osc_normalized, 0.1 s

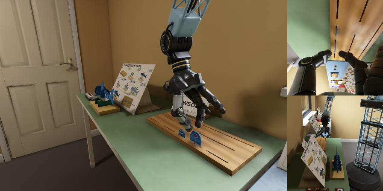R 351 -474 89, -26 -22 -94, 65 -76 0, 21, tips 0 -23 176, 30 124 157, 0 21 178, -30 124 157. Camera -100 -380 298, 96 15 -25, 15 -99 -2

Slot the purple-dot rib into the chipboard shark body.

[-0.004, -0.001, -0.045, 0.000, 0.000, 0.000, 0.78, 0.000, 0.018, 0.000, 0.000, 0.000, 0.000, 0.000, -0.018, 0.000, 0.000, 0.000, 0.000]
